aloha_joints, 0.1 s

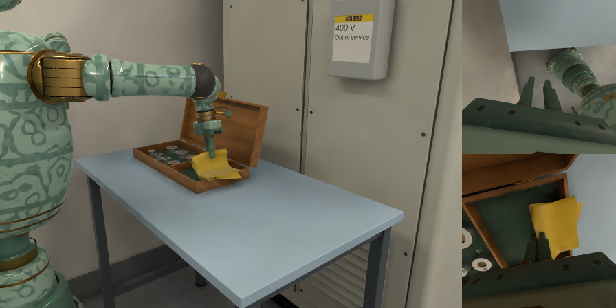R joints 90 45 -101 75 -126 100 -150, 530 -358 87, -9 -15 -98, -49 -85 18, 3. L joints 108 43 -95 113 -115 109 -12, 421 170 248, -1 0 -100, -73 -69 1, 20. Torso joints 370. Base. Camera -598 -907 489, 88 37 -30, 38 -92 -1
[1.883, 0.746, -1.651, 1.980, -2.008, 1.911, -0.201, 0.18, 1.564, 0.782, -1.764, 1.304, -2.198, 1.750, -2.610, 0.03, 0.370, 0.000, 0.000, 0.000]

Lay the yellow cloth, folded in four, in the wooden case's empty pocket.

[1.882, 0.747, -1.651, 1.980, -2.007, 1.910, -0.201, 0.18, 1.548, 0.620, -1.823, 1.152, -2.230, 1.797, -2.610, 0.05, 0.370, 0.000, 0.000, 0.001]
